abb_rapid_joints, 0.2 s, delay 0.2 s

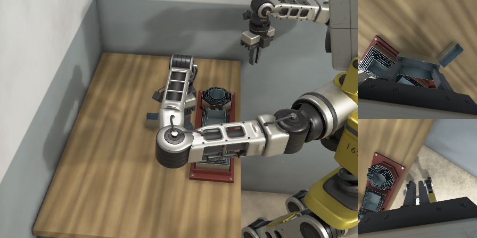R joints 94 21 -79 90 -86 102 -110, 448 -50 154, 0 0 -100, 0 -100 0, 9. L joints 94 71 -86 114 -86 97 -58, 389 314 111, 1 1 -100, 98 -20 1, 74. Torso joints 372. Base. Camera -443 925 1065, 59 -43 -68, -58 -81 1
T_ROB_R: MoveAbsJ [94.4,20.6,-79.4,90.1,-85.8,101.8,-110.0], vmax, fine, tool0;
T_ROB_R: g_MoveTo 8.6;
T_ROB_L: MoveAbsJ [94.1,70.6,-86.0,114.3,-86.3,96.5,-57.7], vmax, fine, tool0;
T_ROB_L: g_MoveTo 74.4;
Set_torso [371.5];
Set_base [0.0,0.0,0.0];

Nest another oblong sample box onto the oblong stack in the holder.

T_ROB_R: MoveAbsJ [93.9,20.8,-79.7,90.4,-86.2,101.4,-109.9], vmax, fine, tool0;
T_ROB_R: g_MoveTo 9.3;
T_ROB_L: MoveAbsJ [92.7,57.3,-85.0,122.4,-84.8,95.6,-61.2], vmax, fine, tool0;
T_ROB_L: g_MoveTo 85.4;
Set_torso [376.4];
